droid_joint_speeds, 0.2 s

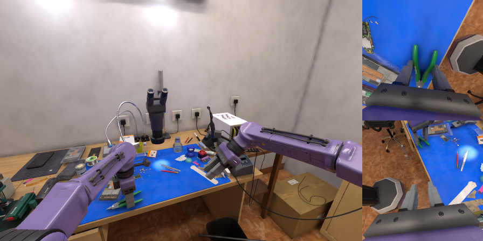R joints 151 54 24 88 5 -78 125, 548 -288 138, 17 65 -74, 98 -22 3, 28. L joints 113 -20 11 31 26 -96 150, 640 15 18, 0 0 -100, -99 -15 0, 49. Torso joints 515. Camera 138 -31 519, 89 -31 -34, -33 -94 0

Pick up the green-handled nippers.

[0.00, 0.00, 0.00, 0.00, 0.00, 0.00, 0.00, 0.70, 0.37, 0.19, 0.13, 0.48, 0.08, 0.45, -0.25, 0.58, 0.000]
